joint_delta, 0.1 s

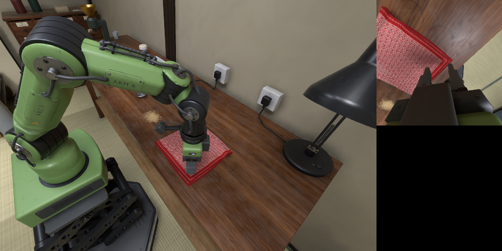R joints 55 34 26 91 25 54 -13, 344 -289 846, 0 -1 -100, -65 -76 0, 44. Torso joints 57. Camera 132 -516 1295, 47 56 -68, 78 -62 3

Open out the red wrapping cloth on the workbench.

R517494513513499498543500
